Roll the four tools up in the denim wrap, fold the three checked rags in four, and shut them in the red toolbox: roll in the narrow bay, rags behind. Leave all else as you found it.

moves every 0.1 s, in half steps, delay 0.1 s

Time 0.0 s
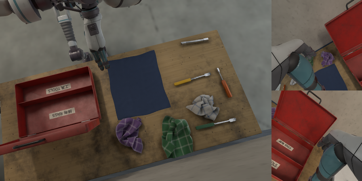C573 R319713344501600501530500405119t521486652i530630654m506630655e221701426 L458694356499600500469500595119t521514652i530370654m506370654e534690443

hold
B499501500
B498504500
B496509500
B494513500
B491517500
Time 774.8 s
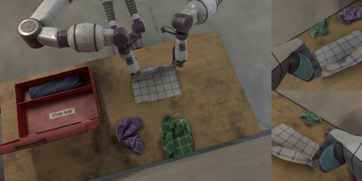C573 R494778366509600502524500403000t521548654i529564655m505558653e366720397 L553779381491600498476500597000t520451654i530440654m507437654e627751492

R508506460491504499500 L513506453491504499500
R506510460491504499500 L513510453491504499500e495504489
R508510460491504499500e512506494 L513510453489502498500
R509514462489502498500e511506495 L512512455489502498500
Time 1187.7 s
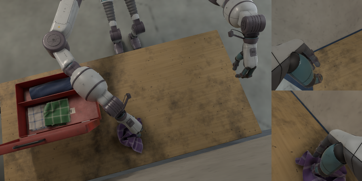C573 R493797289503600497569496427017t522539654i530575655m506577655e391732388 L631757357490598483470514594023t521464653i530421655m506421655e624764490

Rt500505500i500493500m500494500
Rt500504500i500495500
Rt500504500i500494500m500495500
Rt500505500i500493499m500494500
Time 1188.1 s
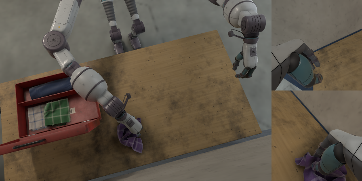C573 R493797289503600497569496427004t522544653i530567655m506570655e391732388 L631757357490598483470514594023t521464653i530421655m506421655e624764490

Rt500505500
Rt500506500m500494500
Rt500508498i499493498m500497499
Rt502521492i499485494m501493496
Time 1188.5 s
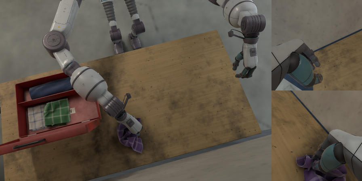C573 R493797289503600497569496427000t521545655i530564655m506565655e391732388 L631757357490598483470514594023t521464653i530421655m506421655e624764490

Rt503533486i498478490m501489494
Rt504537484i498475489m501488494
Ri497476489
Rt505536485
hold
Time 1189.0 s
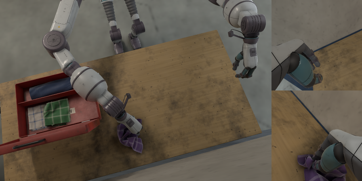C573 R493797289503600497569496427000t520546654i530563655m505563654e391732388 L631757357490598483470514594023t521464653i530421655m506421655e624764490

hold
R500498500
R500492500
R500484500
R500478500
R502472501
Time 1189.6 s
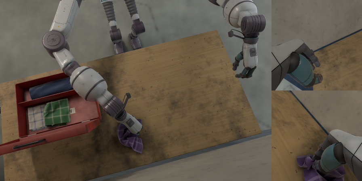C573 R493795289503600497569496427000t520546654i530563655m505563654e391732388 L631757357490598483470514594023t521464653i530421655m506421655e624764490

R502466501
R504460505500502500500
R507454507500504500500
R514446512498508499500e499462502
